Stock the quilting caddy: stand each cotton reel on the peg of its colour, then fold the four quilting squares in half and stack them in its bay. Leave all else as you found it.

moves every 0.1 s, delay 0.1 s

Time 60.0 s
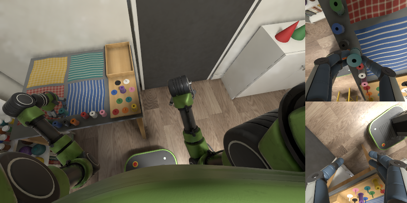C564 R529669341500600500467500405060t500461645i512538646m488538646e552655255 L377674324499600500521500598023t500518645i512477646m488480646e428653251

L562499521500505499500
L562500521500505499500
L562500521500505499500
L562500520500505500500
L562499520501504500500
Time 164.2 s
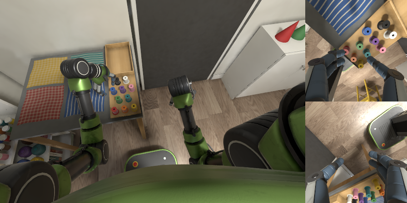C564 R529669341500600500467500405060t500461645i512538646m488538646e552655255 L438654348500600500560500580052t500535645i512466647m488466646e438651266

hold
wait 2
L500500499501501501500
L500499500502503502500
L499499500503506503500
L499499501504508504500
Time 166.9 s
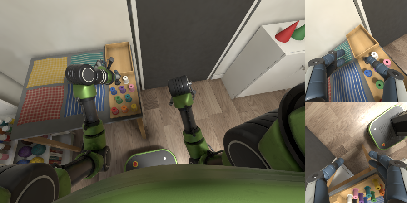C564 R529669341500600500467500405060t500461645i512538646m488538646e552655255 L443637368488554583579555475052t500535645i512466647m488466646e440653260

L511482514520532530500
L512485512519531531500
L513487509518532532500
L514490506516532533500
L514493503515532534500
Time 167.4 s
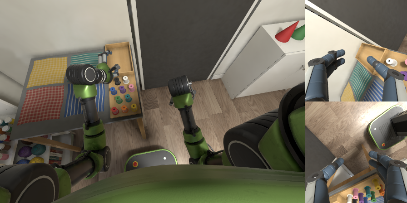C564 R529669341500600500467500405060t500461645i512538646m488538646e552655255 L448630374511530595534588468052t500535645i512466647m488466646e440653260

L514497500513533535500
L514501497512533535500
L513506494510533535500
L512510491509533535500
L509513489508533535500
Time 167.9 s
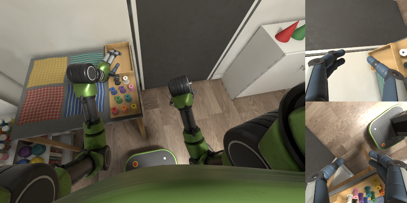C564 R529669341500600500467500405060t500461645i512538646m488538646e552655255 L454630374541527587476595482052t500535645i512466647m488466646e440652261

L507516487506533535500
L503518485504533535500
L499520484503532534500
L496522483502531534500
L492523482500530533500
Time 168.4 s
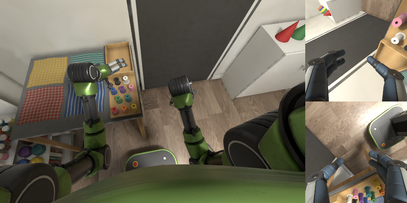C564 R529669341500600500467500405060t500461645i512538646m488538646e552655255 L456638368559546566432573510052t500535645i512466647m488466646e440652261

L489523481499529533500
L485522482498529532500
L482521482497528531500
L480519482496527529500
L478517482495525528500
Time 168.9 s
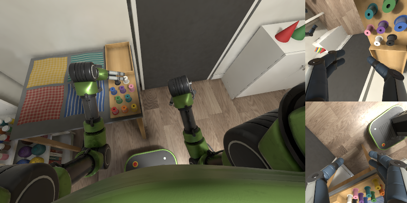C564 R529669341500600500467500405060t500461645i512538646m488538646e552655255 L451648361554573541417539541052t500535645i512466647m488466646e440652262

L476515483495524527500
L476513484494522525500
L476511486494521524500
L476509487494519522500
L476507488494518521500
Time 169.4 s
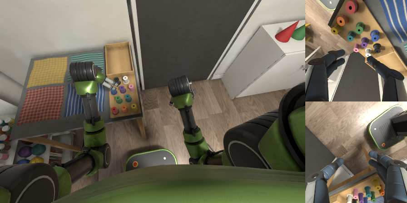C564 R529669341500600500467500405060t500461645i512538646m488538646e552655255 L439654353532593518426512567052t500535645i512466647m488466646e440652263

L477506489494517519500
L478504490494515517500
L481503491495513515500
L483501492495511513500
L485501493496510512500
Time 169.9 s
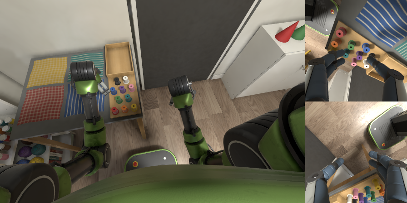C564 R529669341500600500467500405060t500461645i512538646m488538646e552655255 L431656350513599506439503579052t500535645i512466647m488466646e440652263

L487500495496508510500
L489500496497507508500
L492499497497505506500
L495499497
L497499498499502502500
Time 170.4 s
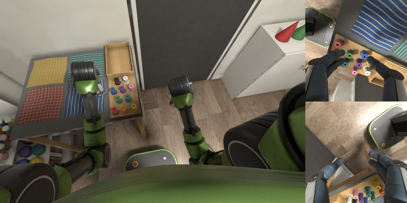C564 R529669341500600500467500405060t500461645i512538646m488538646e552655255 L426657348501600500447500585052t500535645i512466647m488466646e440652263

hold
hold
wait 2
B500499502
B500496507
L501499499 B500492514
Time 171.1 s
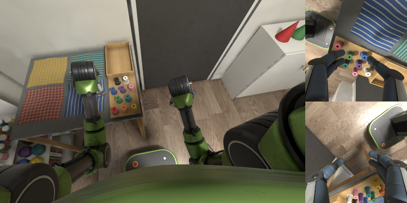C564 R529669341500600500468500405060t500461645i512538646m488538646e552655255 L425657347500600500448500586052t500535645i512466647m488466646e440652263

B500489521
B500485527
B501482534
B501478540
B501475546
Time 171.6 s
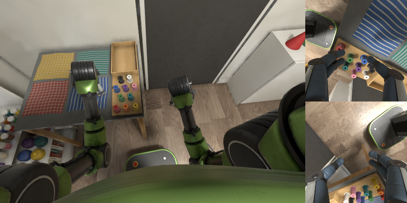C565 R534668335500600500469500405060t500461645i512538646m488538646e558654249 L430656340500600500447500585052t500535645i512466647m488466646e446651256

B501472551
B502470557
B502467562
B502465566
B502462570
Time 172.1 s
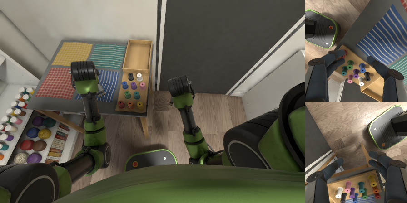C564 R532667336500600500470500405060t500461645i512538646m488538646e557653250 L429655340500600500447500585052t500535645i512466647m488466646e445650256

B503460574
B503458577
B503457580
B503456582
B504455584
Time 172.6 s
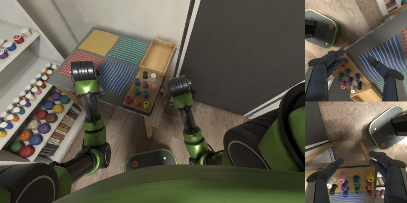C564 R527668342500600500472500404060t500461645i512538646m488538646e556654259 L423656343500600500444500583052t500535645i512466647m488466646e443651258

B504455585
B504454586
B504454586
B504454586
B503455585
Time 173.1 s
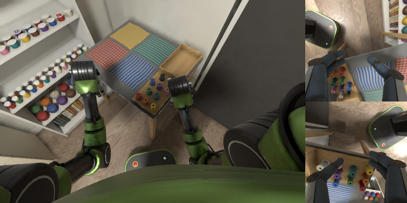C565 R530673337500600500472500404060t500461645i512538646m488538646e559659254 L426660338500600500444500583052t500535645i512466647m488466646e446655253

B503456583
B503457581
B503458578
B503459575
B503461572
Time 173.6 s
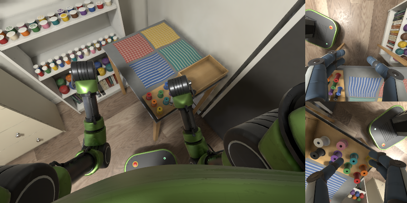C564 R530672344500600500473500404060t500461645i512538646m488538646e560658261 L427660344500600500443500582052t500535645i512466647m488466646e447655260

B502464568
B502466564
B502468559
B502471554
B501474548
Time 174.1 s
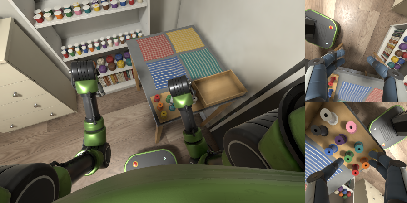C564 R533665339500600500469500405060t500461645i512538646m488538646e557651253 L429653344500600500447500585052t500535645i512466647m488466646e445648259

B501477543
B500481537
B500484530
B500487523
B500491517
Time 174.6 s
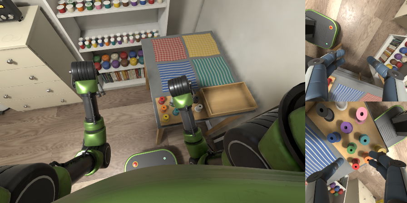C563 R535664337500600500467500405060t500461645i512538646m488538646e557650250 L431651343500600500449500586052t500535645i512466647m488466646e445646258

B500495510
B500497504
B501494501
B501485500
B502473499
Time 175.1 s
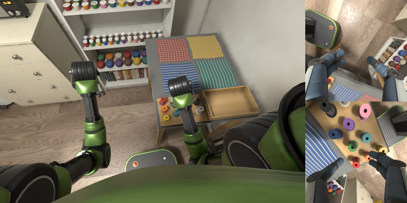C564 R531667338500600500467500405060t500461645i512538646m488538646e554653252 L427655345500600500449500586052t500535645i512466647m488466646e442650260

B503463499
B503454499
B504446500
B504440500
B505437499
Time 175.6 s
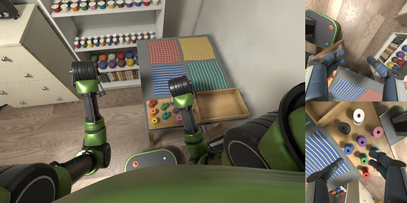C564 R531672340500600500467500406060t500461645i512538646m488538646e553658253 L428659347500600500449500586052t500535645i512466647m488466646e441654262

B504434499
B505432499
B505432499
B505435499
B504439499
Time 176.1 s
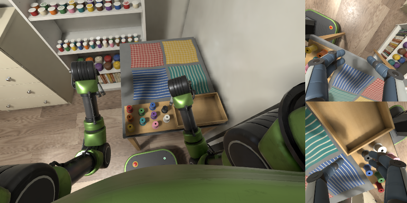C564 R533669338500600500467500406060t500461645i512538646m488538646e556655252 L430657345500600500449500586052t500535645i512466647m488466646e444652260

B503444499
B503451499
B503459500
B503468500
B502478500
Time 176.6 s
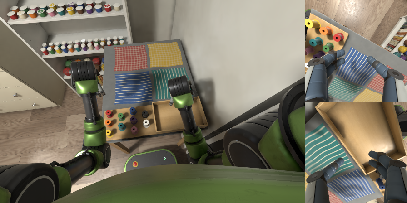C565 R532672340500600500466500406060t500461645i512538646m488538646e553658253 L429660349500600500450500587052t500535645i512466647m488466646e441655264

B501489500
hold
hold
hold
hold
